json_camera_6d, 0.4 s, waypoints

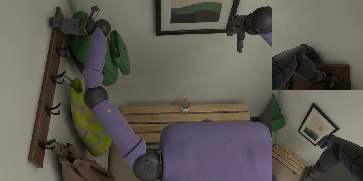R 343 -181 1036, 7 53 84, 1 -85 53, 83, tips 17 -11 104, 26 92 107, 7 92 107. L -319 -289 1302, -60 -17 79, 80 -7 59, 38, tips 16 -14 106, 26 -68 106, 7 -68 106. Camera 2216, -7 -50 -86
{"right": {"position": [0.343, -0.181, 1.036], "rotation": [-0.997, 0.029, 0.067, 0.012, -0.845, 0.535], "gripper": 0.083, "thumb": [0.017, -0.011, 0.104], "index": [0.026, 0.092, 0.107], "middle": [0.007, 0.092, 0.107]}, "left": {"position": [-0.319, -0.289, 1.302], "rotation": [0.046, -0.983, -0.178, 0.802, -0.070, 0.593], "gripper": 0.038, "thumb": [0.016, -0.014, 0.106], "index": [0.026, -0.068, 0.106], "middle": [0.007, -0.068, 0.106]}}

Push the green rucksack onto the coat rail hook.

{"right": {"position": [0.344, -0.180, 1.035], "rotation": [-0.997, 0.028, 0.068, 0.013, -0.845, 0.534], "gripper": 0.083, "thumb": [0.017, -0.011, 0.104], "index": [0.026, 0.092, 0.107], "middle": [0.007, 0.092, 0.107]}, "left": {"position": [-0.317, -0.289, 1.304], "rotation": [0.048, -0.984, -0.172, 0.805, -0.064, 0.590], "gripper": 0.045, "thumb": [0.012, -0.006, 0.105], "index": [0.026, -0.068, 0.106], "middle": [0.007, -0.068, 0.106]}}
